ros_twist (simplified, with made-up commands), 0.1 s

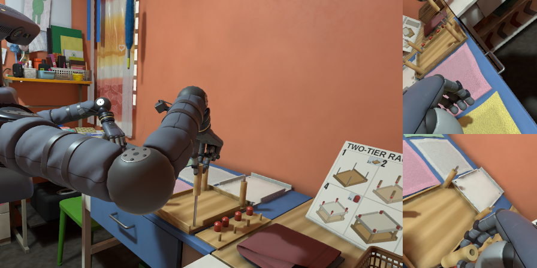R 492 -309 190, -1 3 -100, 94 35 0, 14, tips 15 31 124, 24 60 125, 6 58 125, -10 43 56, -22 42 51. L 488 245 103, 0 0 -100, -4 100 0, 50, tips 15 -15 124, 21 -79 125, 4 -79 125, -12 -80 122, -28 -82 109. Base. Camera -44 -883 432, 67 72 -18, 74 -67 7

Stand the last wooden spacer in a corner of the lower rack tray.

right_twist: {linear: {x: 0.000, y: 0.000, z: -0.024}, angular: {x: 0.00, y: 0.00, z: 0.00}}
right_gripper: {position: 0.000}
right_thumb: {thumb_x: 0.000, thumb_y: 0.000, thumb_z: 0.000}
right_index: {index_x: 0.000, index_y: 0.000, index_z: 0.000}
right_middle: {middle_x: 0.000, middle_y: 0.000, middle_z: 0.000}
right_ring: {ring_x: 0.000, ring_y: 0.000, ring_z: 0.000}
right_little: {little_x: 0.000, little_y: 0.000, little_z: 0.000}
left_twist: {linear: {x: 0.000, y: 0.000, z: 0.000}, angular: {x: 0.00, y: 0.00, z: 0.00}}
left_gripper: {position: 0.050}
left_thumb: {thumb_x: 0.000, thumb_y: 0.000, thumb_z: 0.000}
left_index: {index_x: 0.000, index_y: 0.000, index_z: 0.000}
left_middle: {middle_x: 0.000, middle_y: 0.000, middle_z: 0.000}
left_ring: {ring_x: 0.000, ring_y: 0.000, ring_z: 0.000}
left_little: {little_x: 0.000, little_y: 0.000, little_z: 0.000}
cmd_vel: {linear: {x: 0.000, y: 0.000}, angular: {z: 0.00}}
